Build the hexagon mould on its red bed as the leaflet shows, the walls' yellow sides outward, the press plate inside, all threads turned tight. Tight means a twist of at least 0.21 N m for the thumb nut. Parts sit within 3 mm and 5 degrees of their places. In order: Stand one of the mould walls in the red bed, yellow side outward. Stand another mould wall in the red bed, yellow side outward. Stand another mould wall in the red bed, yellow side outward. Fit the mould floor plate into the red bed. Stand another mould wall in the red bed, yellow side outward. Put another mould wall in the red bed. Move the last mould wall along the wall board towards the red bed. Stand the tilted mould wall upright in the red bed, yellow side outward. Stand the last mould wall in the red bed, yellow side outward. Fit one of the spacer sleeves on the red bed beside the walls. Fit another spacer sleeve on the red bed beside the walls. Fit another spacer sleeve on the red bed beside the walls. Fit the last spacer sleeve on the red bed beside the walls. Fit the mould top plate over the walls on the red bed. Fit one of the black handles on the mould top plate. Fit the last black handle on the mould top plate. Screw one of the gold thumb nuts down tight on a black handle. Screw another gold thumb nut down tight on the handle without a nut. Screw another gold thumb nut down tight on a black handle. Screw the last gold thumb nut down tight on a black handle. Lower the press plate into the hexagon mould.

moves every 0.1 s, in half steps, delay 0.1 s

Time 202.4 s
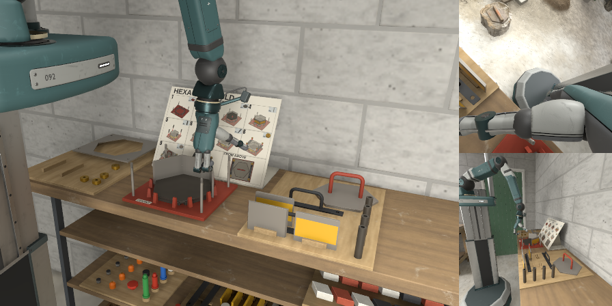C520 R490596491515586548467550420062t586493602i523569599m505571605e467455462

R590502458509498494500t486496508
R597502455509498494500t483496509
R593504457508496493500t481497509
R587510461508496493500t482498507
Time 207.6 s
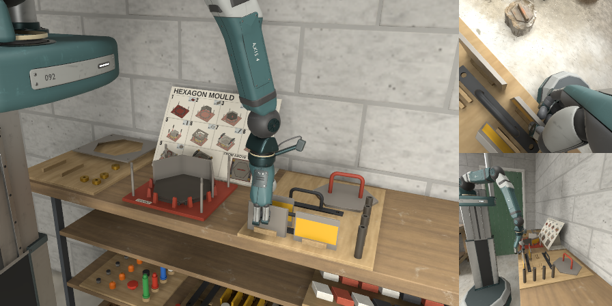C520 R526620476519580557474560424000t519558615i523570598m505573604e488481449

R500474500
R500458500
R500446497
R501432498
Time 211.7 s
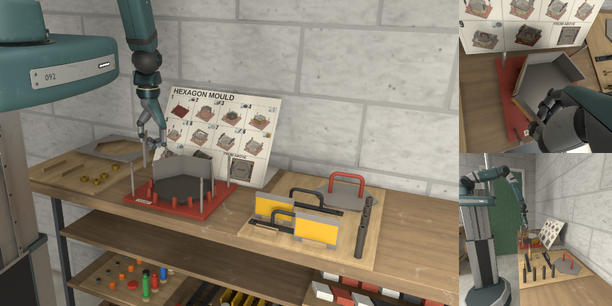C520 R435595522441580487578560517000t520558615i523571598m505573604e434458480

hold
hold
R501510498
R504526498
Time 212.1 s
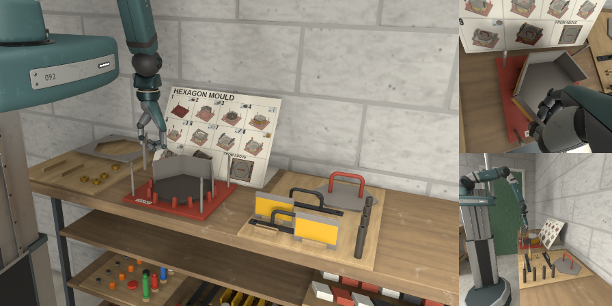C520 R435596522441580487578560517000t520558615i523571598m505573604e434459480

R504542498
R506550499501498498500
R512548501
R517540500
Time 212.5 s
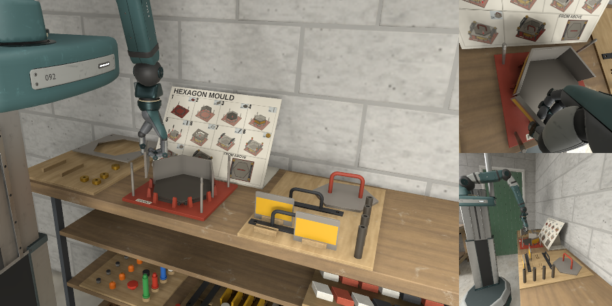C520 R436605522441580486578560518000t520558615i523571598m505573604e436468483

R516534499
R510530500
R504530501
R501530498
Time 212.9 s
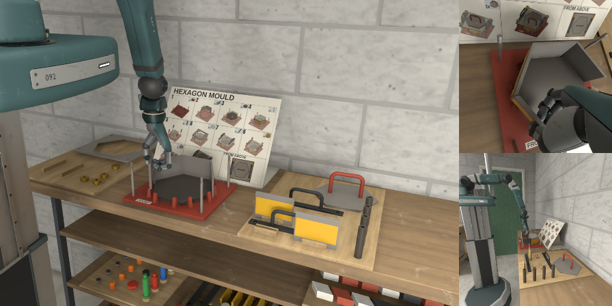C520 R438613522441580486578560518000t520558615i523571598m505573604e438474484

R501526498
R501520498
R502514501
R500512500
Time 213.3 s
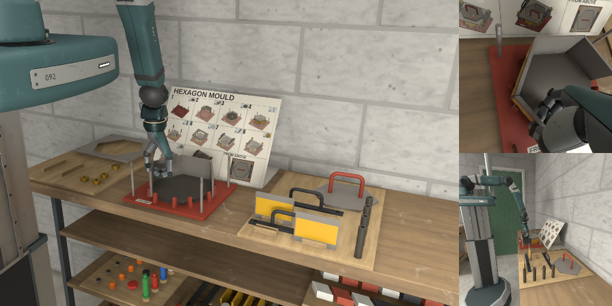C520 R438618522441580486578560518000t520558615i523571598m505573604e438479484

R501508498
hold
hold
hold
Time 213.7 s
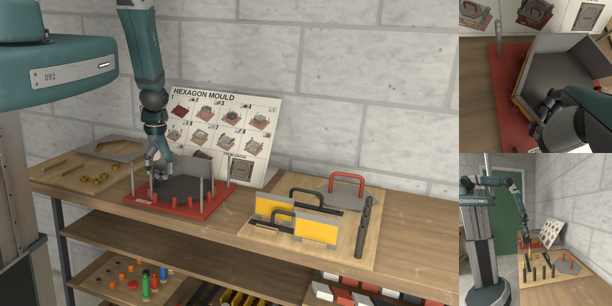C520 R439619522441580487578560518000t520558615i523571598m505573604e438480485

Rt497485507i500499500m500499500
Rt497482508m500499500
Rt497482508m500501500
R498500499500500500500t498487504i500501500m500501500
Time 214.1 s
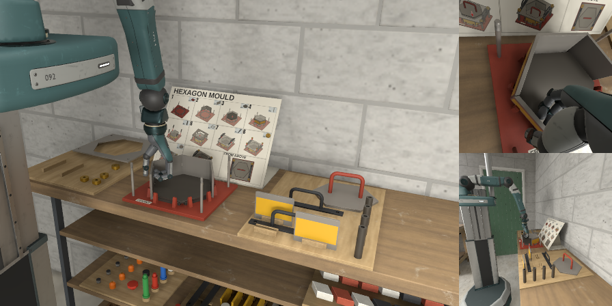C520 R439620522441580487578560518013t517543622i523570598m505572604e438480485

Rt500497500
R500500500t500501499
Rt501503498
R500500500
Rt499499501
Rt499497502
Rt499496502
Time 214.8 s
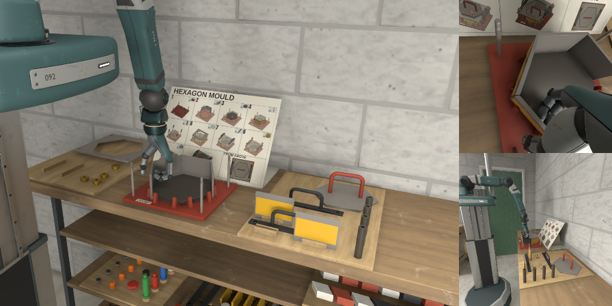C520 R439620522441580487578560518019t516538624i523571598m505573604e438480485

Rt499497501
R500496500
R500482500
R500466500t500499500
R501444498
R505428496
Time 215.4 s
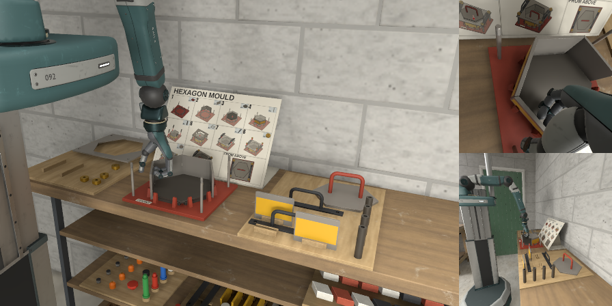C520 R439615522441580487578560518021t516536624i523571598m505573604e438474484

R516420489500496500500t500499501
R530426483499492502500
R552442471497486500500
R571462459499480502500
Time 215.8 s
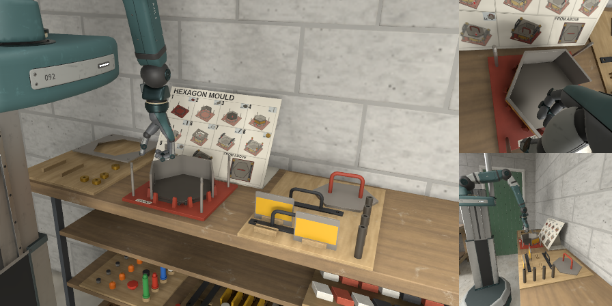C520 R443600519442580485577560521022t515535625i523571598m505573604e441461479

R587482451500476500500
R597494445500476500500
R601500443500474500500
R601502443500474500500
